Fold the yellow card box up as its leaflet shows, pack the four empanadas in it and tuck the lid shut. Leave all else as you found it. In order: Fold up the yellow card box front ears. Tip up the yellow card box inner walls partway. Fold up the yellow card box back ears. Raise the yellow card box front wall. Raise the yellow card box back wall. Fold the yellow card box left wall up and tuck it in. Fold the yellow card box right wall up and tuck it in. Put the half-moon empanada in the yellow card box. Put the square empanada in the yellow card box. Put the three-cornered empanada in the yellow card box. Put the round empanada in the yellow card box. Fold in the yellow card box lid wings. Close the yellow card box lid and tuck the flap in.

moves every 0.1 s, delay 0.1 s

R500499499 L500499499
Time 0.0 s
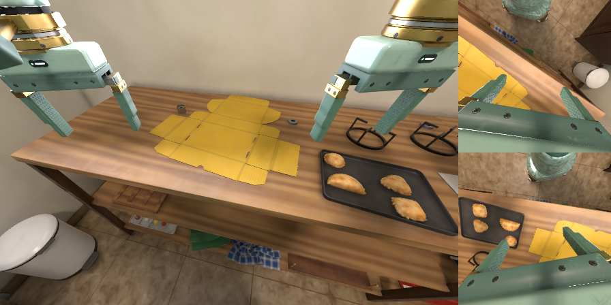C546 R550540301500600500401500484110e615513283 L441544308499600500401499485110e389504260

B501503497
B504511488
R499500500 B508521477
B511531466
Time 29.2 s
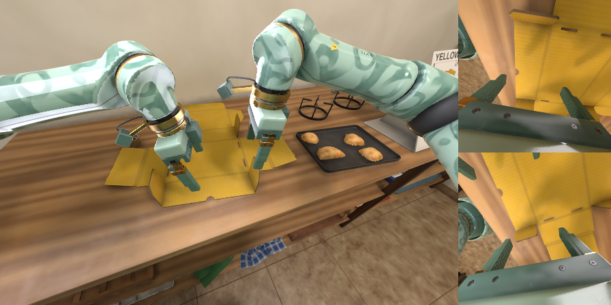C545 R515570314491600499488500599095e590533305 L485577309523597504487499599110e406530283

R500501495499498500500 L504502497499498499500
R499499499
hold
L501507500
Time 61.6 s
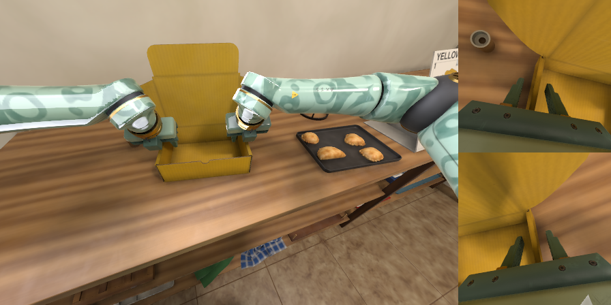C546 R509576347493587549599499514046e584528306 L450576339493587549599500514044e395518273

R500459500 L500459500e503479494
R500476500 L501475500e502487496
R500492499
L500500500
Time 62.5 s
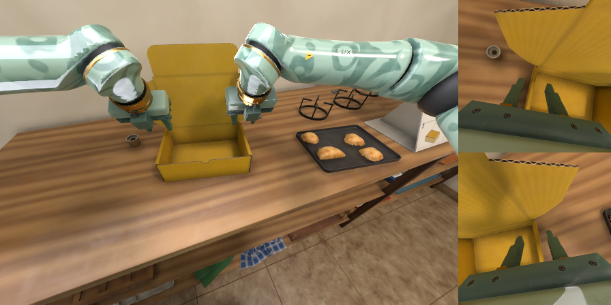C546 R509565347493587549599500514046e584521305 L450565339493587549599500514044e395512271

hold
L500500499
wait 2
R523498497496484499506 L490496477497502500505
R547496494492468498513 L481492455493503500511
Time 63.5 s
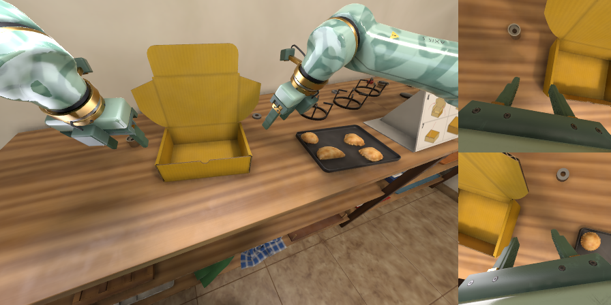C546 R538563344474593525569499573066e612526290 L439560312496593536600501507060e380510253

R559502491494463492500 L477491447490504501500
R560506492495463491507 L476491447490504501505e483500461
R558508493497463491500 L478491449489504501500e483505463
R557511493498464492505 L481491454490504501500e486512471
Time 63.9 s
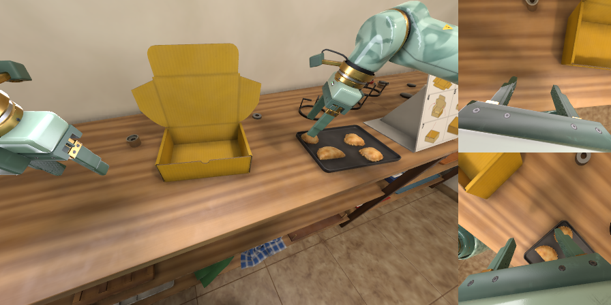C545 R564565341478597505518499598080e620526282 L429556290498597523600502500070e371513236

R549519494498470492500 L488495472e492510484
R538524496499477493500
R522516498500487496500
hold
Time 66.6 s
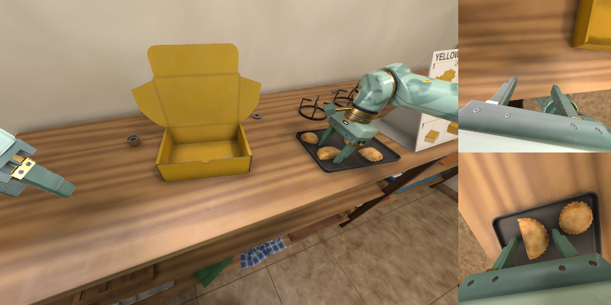C545 R581589339486599497483500599065e625533278 L425555283497598517600503498070e369515232

R500499499500500500496
R500499499
R500499500500500500496
hold
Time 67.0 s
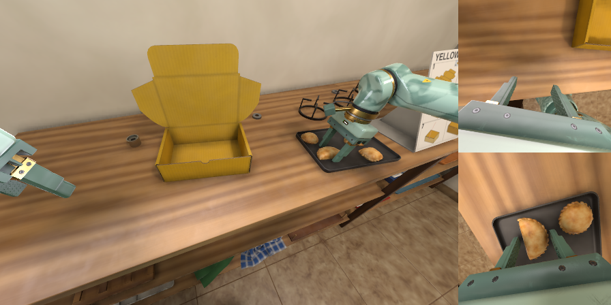C545 R581589339486599497483500599057e625533278 L425555283497598517600503498070e369515232

R500500499500500500496
hold
R500499499500500500496
hold
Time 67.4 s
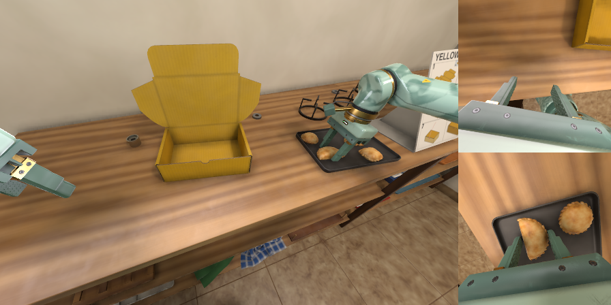C545 R581590339486599497483500599049e625533278 L425555283497598517600503498070e369515232

R500499500500500500496
hold
hold
R500500499501500500496
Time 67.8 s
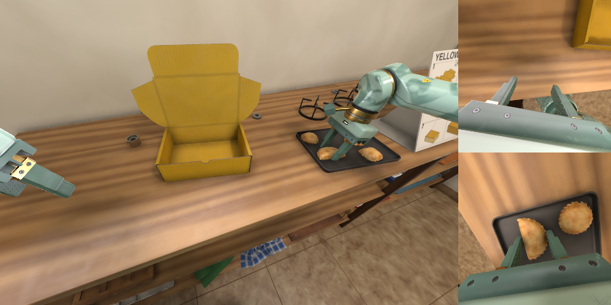C546 R581589339486599497483500599047e625533278 L425555283497598517600503498070e369515232

hold
hold
R500499500500500500506
R500497500
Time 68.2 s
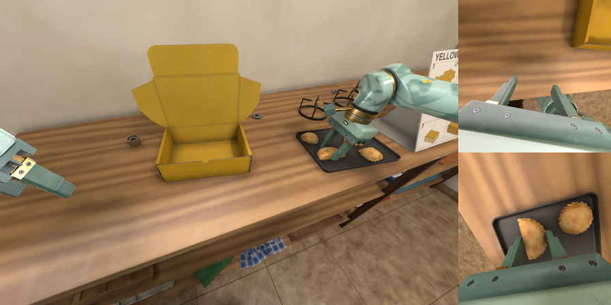C545 R581589339486599498483500599046e625533277 L425555283497598517600503498070e369515232

R500493500
R500486499
R500479499
R500472500
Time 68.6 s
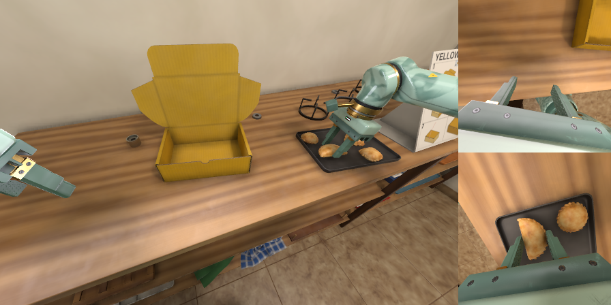C546 R581584339486599498483499599046e625531277 L425555283497598517600503498070e369515232

R500470500
R500481499
hold
hold
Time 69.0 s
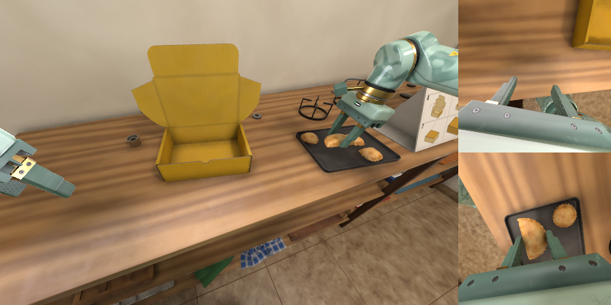C545 R581576339486599498483500599046e624529277 L425555283497598517600503498070e369515232

R500500500
R497498499
R482494498
R466489497
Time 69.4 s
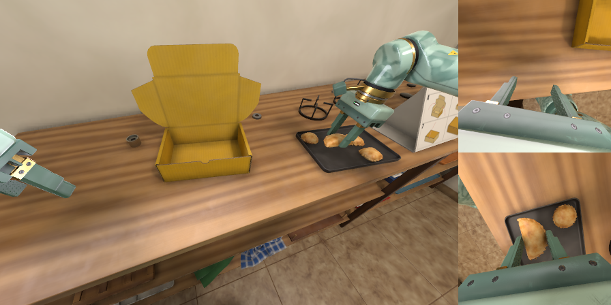C545 R577575339486599498483500599046e623528279 L425555283497598517600503498070e369515232

R455487496e484490518
R450487495e481488519
R448487494500501501500
R447487494
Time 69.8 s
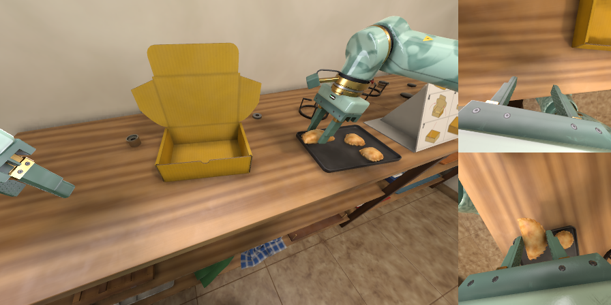C546 R556569337487599498484500599046e615523287 L425555283497598517600503498070e369515232

R447488494
R448488495
R449489495
R447490494500501500500
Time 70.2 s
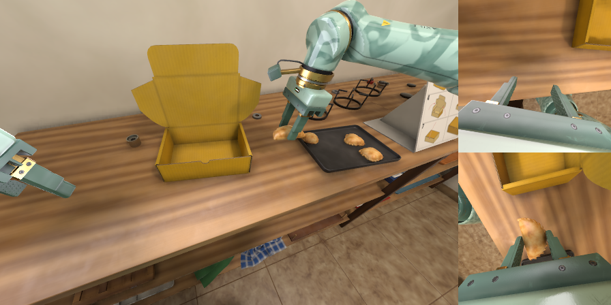C546 R533565334486599498484500599046e602520297 L425555283497598517600503498070e369515232

R447494494
R447498495
R447500495
R447501495501501501500
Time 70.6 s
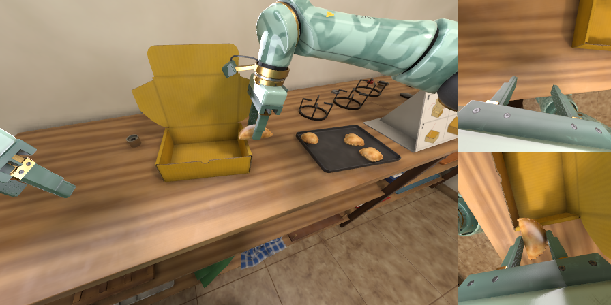C546 R510563332487599497485501599046e583518305 L425555283497598517600503498070e369515232

R447503495
R447504495
R447503496
R448502496501501501500
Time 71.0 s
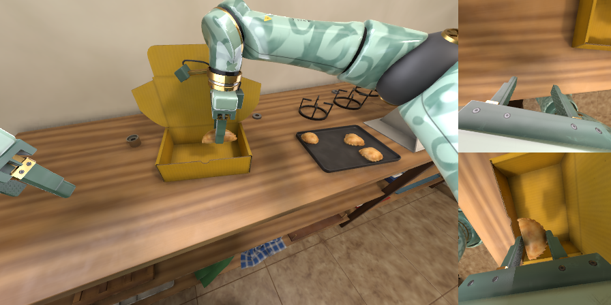C546 R486565329487599498486501599046e562518308 L426555283497598517600503498070e369515232

R449503495
R455503495
R474501498
R492500500
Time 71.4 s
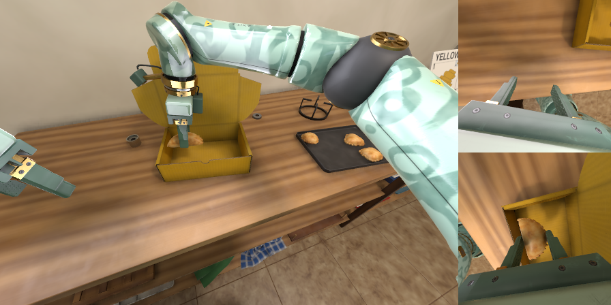C545 R468566327487599498486500599046e545519306 L426555283497598517600503498070e370515232

hold
hold
hold
hold
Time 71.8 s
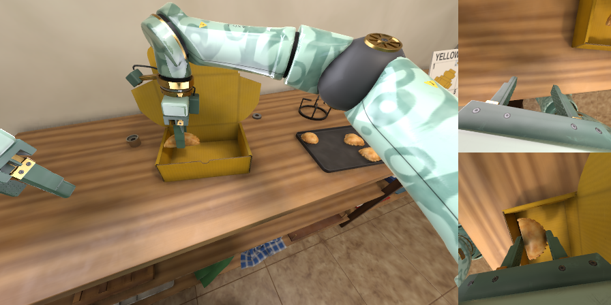C546 R468566327486599498486500599046e545519306 L426555283497598517600503498070e369515232

R501516500
R501533500
R501538500
R501535500
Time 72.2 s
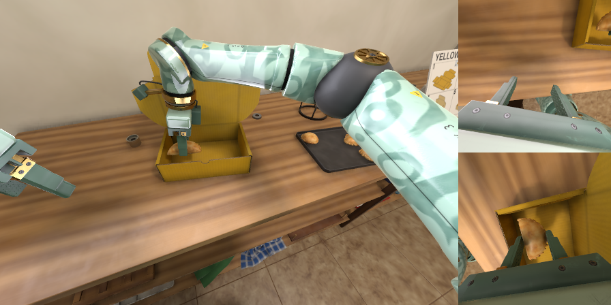C546 R468578328486599498486500599046e545526308 L425555283497598517600503498070e369515232

R501528499
R501522499
R501516500
R500511499
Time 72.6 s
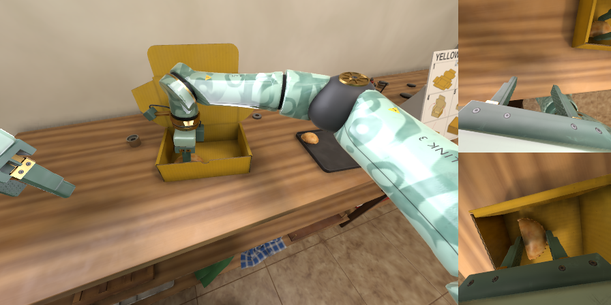C546 R468589328486599498487500599046e546532309 L425555283497598517600503498070e369515232

R500504499
R500501499
hold
R500500499500500500510
hold
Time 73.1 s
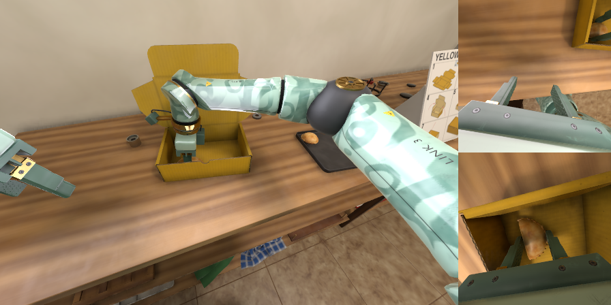C545 R468590328486599498487500599046e546533309 L425555283497598517600503498070e369515232

hold
hold
hold
hold
R501482500
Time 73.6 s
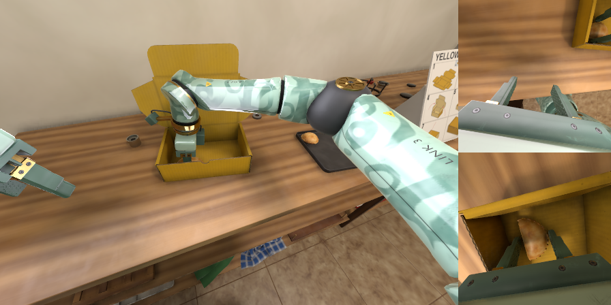C546 R468590327486599498486500599056e546533309 L425555283497598517600503498070e369515232

R501464500
R503454500500501500500 L501499499
R508454500500502500503
R521463501500506500500
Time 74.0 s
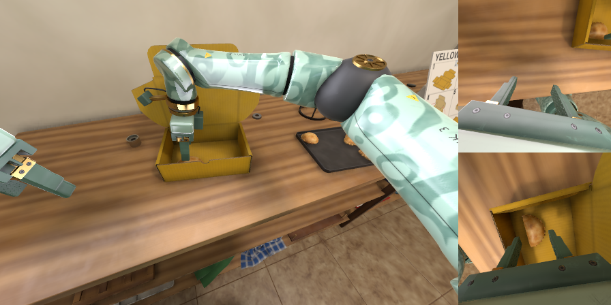C545 R470572328486599499488500599056e547522308 L426555283497598517600503498070e369515232

R535475502500509500505
R548486503499512500500
R556493504499514500504
R558497504499515499500
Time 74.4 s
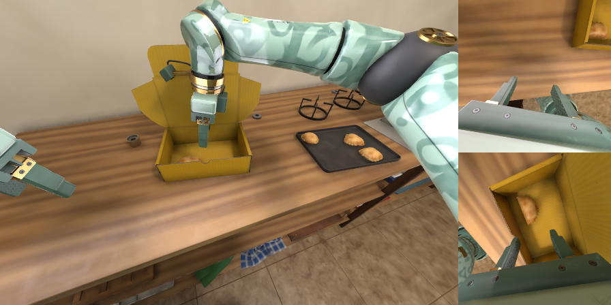C546 R489565329485599501505500600065e567518308 L426555283498598517600503498070e369515232

R559497504500516499503
R559497503500516499500
R559498503499516500503
R559498504499516500500
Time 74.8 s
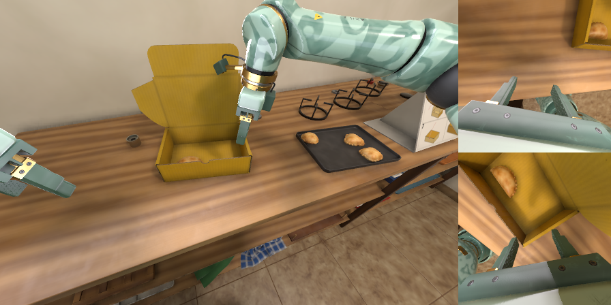C545 R515563332486599504530500596071e590518302 L426555283498598517600503498070e369515232

R559498504499515499503
R560498504500515499500
R560499504500516499503
R560501504499516499500
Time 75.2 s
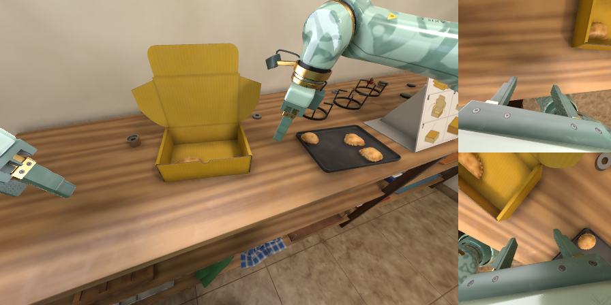C545 R541562334487599508551500586077e609520292 L426555283498598517600503498070e369515232

R560503504499516499503
R559504504500516499500
R560505503500516499504
R560505503500515499500
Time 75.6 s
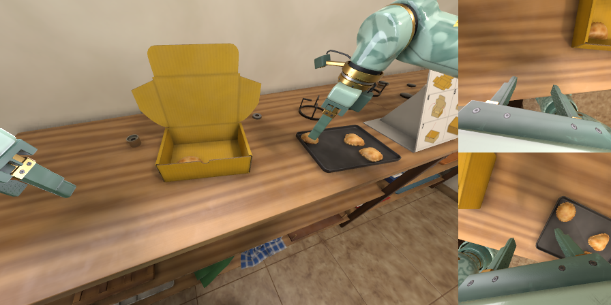C545 R567564336489599510570500571084e622525279 L426555283498598517600503498070e369515232

R560505504499516499503
R560505504499516499500
R560505504500516499503
R560506504500516499500
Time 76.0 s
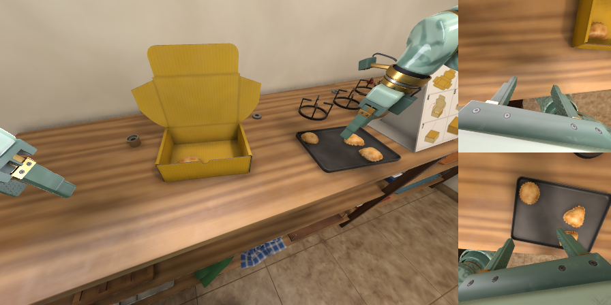C546 R593566338492599512585501553090e630529269 L426555283498598517600503498070e369515232

R556508503500515499500
R548515503500512499500
R538521502500510499500
R522515501
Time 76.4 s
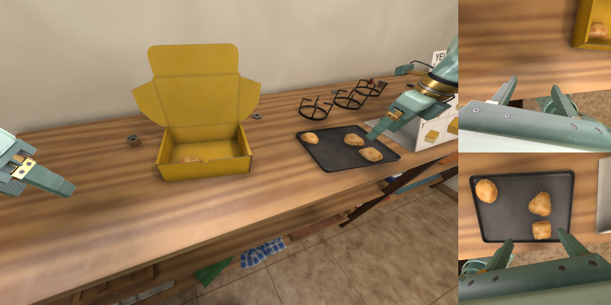C545 R613572340494599513593501536090e633533263 L426555283497598517600503498070e369515232

hold
hold
R500500499
R500503499500501499496
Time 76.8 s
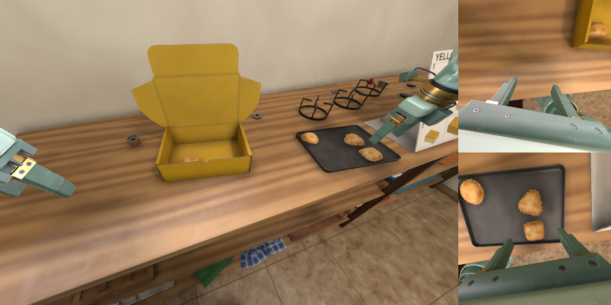C545 R615573340495599513594501535090e633534263 L426555283497598517600503498070e369515232

R500516498
R499528497500500500496
R499529497
R500524498500500500496
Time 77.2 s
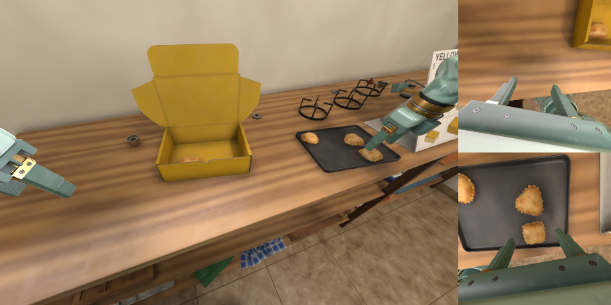C546 R615583339495599513594500534082e634536261 L426555283497598517600503498070e369515232

R500518499
R500514499500500500496
R500507499
hold
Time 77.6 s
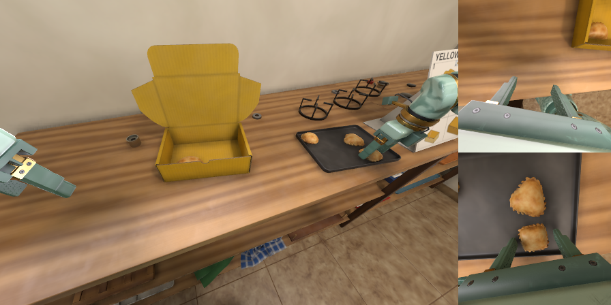C546 R615590339495599512594500534074e634537261 L426555283497598517600503498070e369515232

hold
R500499500501500500496
hold
R500500499500500500496
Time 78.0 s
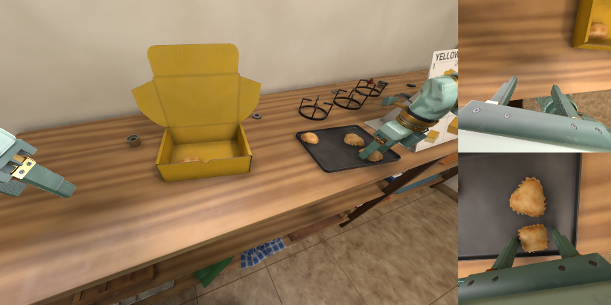C545 R615589339495599513594500534070e634537260 L426555283497598517600503498070e369515232

hold
R500499499500500500496
hold
R500499500500500500496
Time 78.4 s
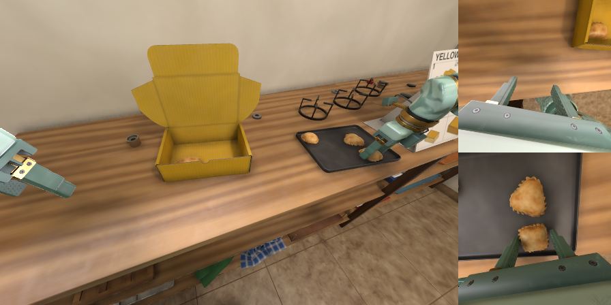C545 R615589339495599513594500534062e634537260 L426555283497598517600503498070e369515232

hold
R500500500500500500496
hold
R500499499500500500496
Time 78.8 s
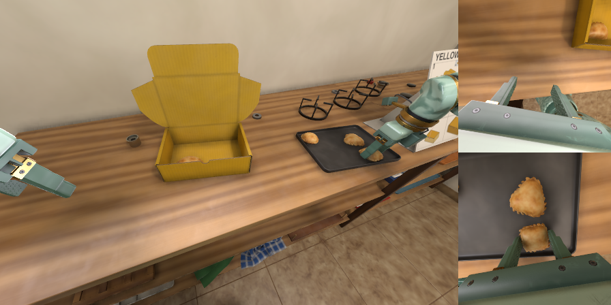C545 R615590339495599513594500534054e634537260 L426555283497598517600503498070e369515232

hold
R500499499500500500496
hold
R500500500500500500496
hold
R500499500500500500506
hold
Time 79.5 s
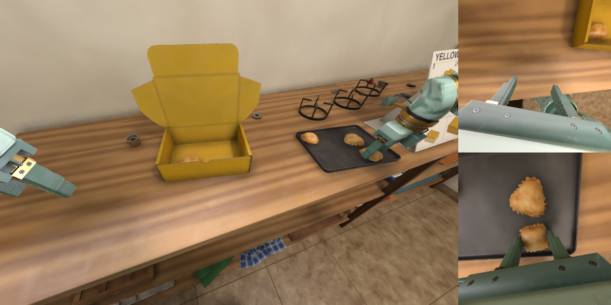C546 R615590339495599513594500534049e634537261 L426555283497598517600503498070e369515232

hold
R500497499
R500493499
R500486500
R500480500
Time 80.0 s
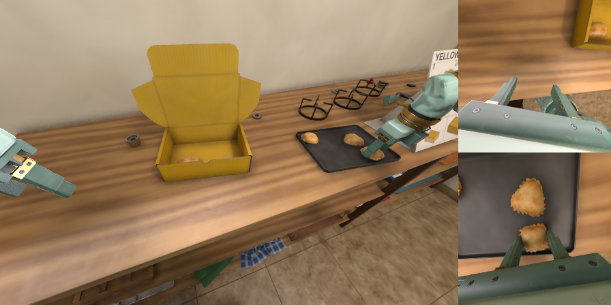C545 R615586339495599513594500534049e634537261 L426555283497598517600503498070e369515232

R500472500
R500470499
R499481499
R500493500
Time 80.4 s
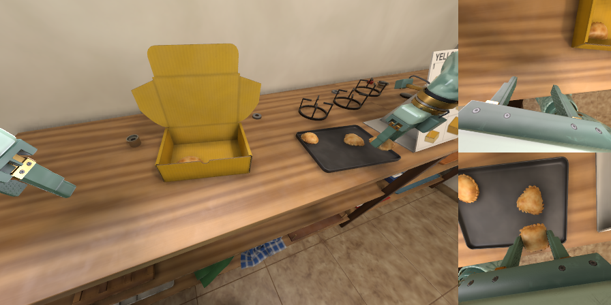C545 R615576339495599513594500534049e634535262 L426555283497598517600503498070e369515232

hold
hold
R480495497500489500500
R459490494499477500500e497492510
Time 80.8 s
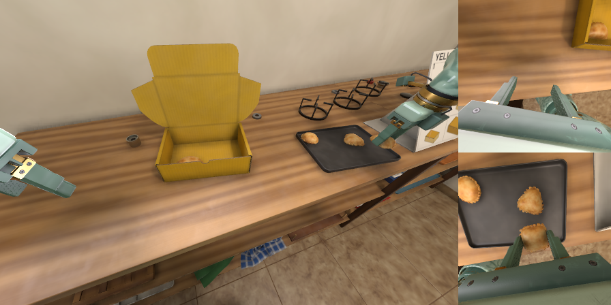C545 R612575338494599513592500540049e633534262 L426555283497598517600503498070e369515232

R448489493498471499500e493489514
R444489492498469499500e491488518
R442490492498468499500
R442489492498467499500
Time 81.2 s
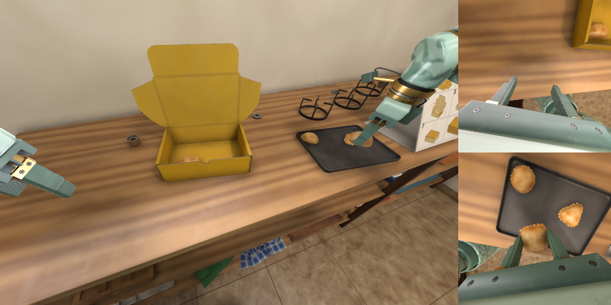C545 R588571335493600507564499577049e629529270 L426555283497598517600503498070e369515232

R441489492499467499500
R442490492499468499500
R443490492499468499500
R443490493500468499500
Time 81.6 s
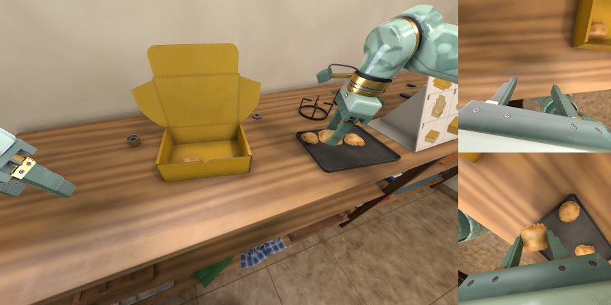C546 R562566331494600501519500598049e619523282 L426555283497598517600503498070e369515232

R443490494500467498500
R442491495500467498500
R442494499500468499500
R443497503501468499500
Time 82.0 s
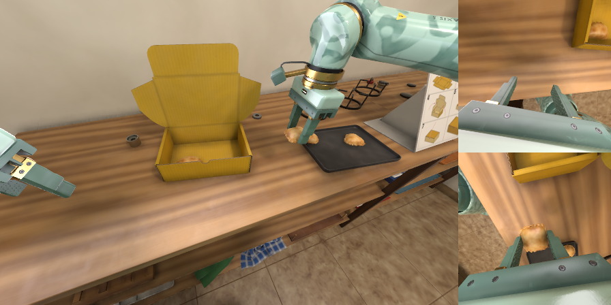C545 R537563329498600499470501595049e602517295 L426555283497598517600503498070e369515232

R442499506502467499500
R441500508502467499500
R442501510502467499500
R442501511502467499500
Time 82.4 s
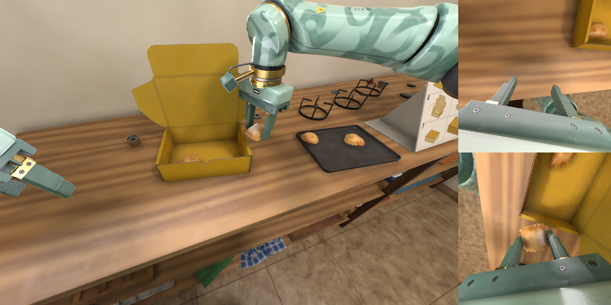C546 R512563332501600500427501569049e579513304 L426555283497598517600503498070e369515232

R442501511503468500500
R441502511503468500500
R442502511503467500500
R442501511504467500500
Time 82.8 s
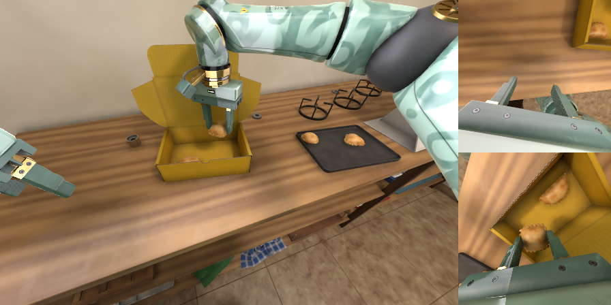C546 R486564337501600503403501525049e552512305 L426555283497598517600503498070e369515232

R444501510504469501500
R450501509503473501500
R469500506502483501500
R490499503
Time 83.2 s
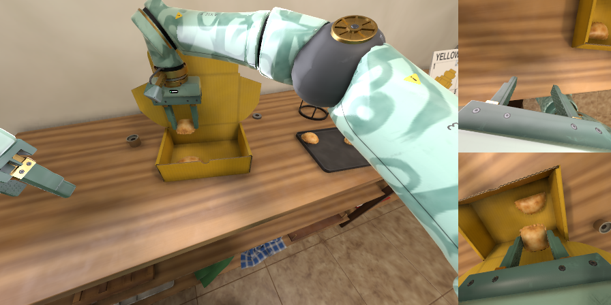C545 R466565340499600506401500487049e529515300 L426555283497598517600503498070e370515232

hold
hold
R498517501
R497534502
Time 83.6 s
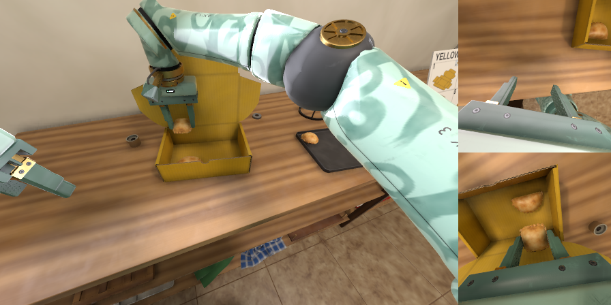C545 R465568341499600506401499487049e529517301 L426555283497598517600503498070e369515232

R499538502501499500500
R500534500501499500500
R501527499
R501521500
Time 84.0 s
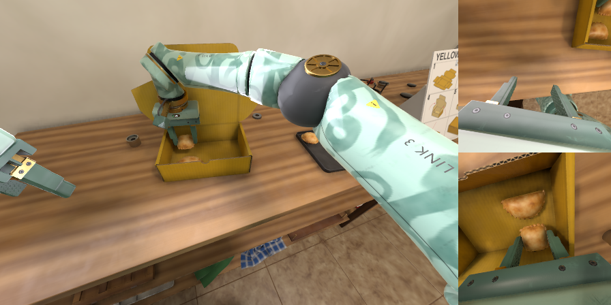C545 R465583341499600507401500486049e530525303 L426555283497598517600503498070e369515232

R500516500
R500511499
hold
hold
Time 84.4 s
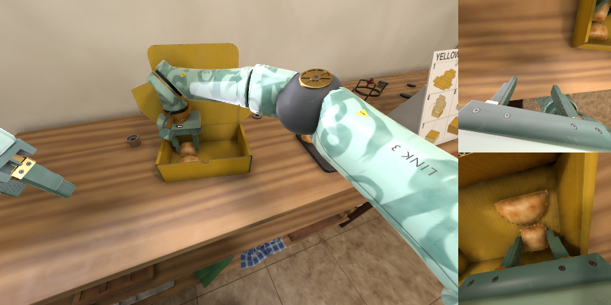C546 R465589341499600507401500486049e530528304 L426555283497598517600503498070e369515232

R500499500
R500500500500500500510
hold
hold
